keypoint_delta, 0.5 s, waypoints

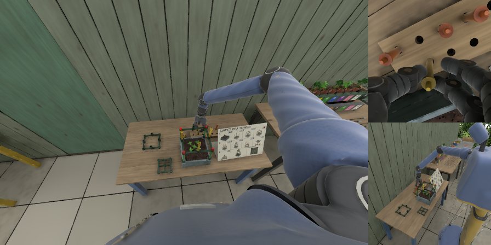R 140 925 709, -1 100 1, 91 1 -42, 11, tips 0 -15 177, 15 25 178, -15 12 179. Base. Camera 1037, 0 76 65, 100 0 0

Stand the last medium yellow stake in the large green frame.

R500484500509501496490500505t500509496i500499500m500484492 B500500500
